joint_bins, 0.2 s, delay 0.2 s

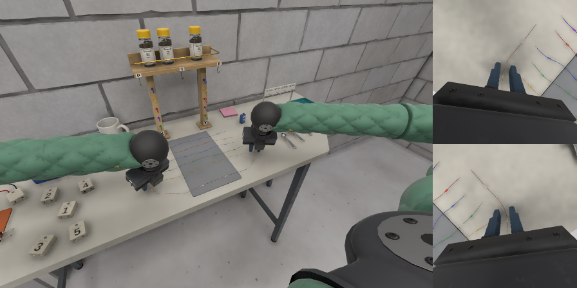R joints 58 84 -66 137 -121 85 86, 566 -451 19, 33 -21 -92, -52 -85 0, 20. L joints 89 23 -97 126 -115 97 125, 588 -43 19, 36 14 -92, 38 -92 1, 20. Torso joints 583. Camera 136 -46 504, 68 -37 -63, -48 -88 0

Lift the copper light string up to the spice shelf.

128 128 128 128 128 128 128 46 128 128 128 128 128 128 128 46 128
